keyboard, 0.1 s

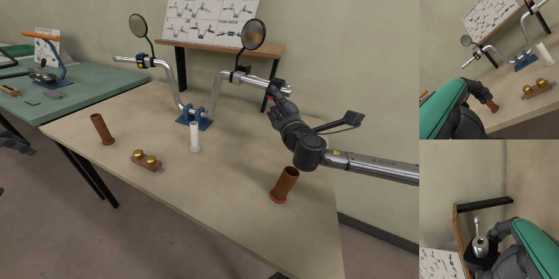R 203 181 446, -39 -47 79, 54 58 61, 44, tips 15 17 124, 23 76 125, 6 77 125, -10 41 57, -21 40 52. L -378 241 189, 13 89 45, -23 46 -86, 66, tips 15 -6 124, 23 -87 126, 7 -87 125, -10 -41 66, -22 -39 59. Base. Head -6 26. Camera 426, 2 64 77, 100 -2 0

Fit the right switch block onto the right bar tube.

R> a1 r1 s1 k3 j3 x15 L> x1
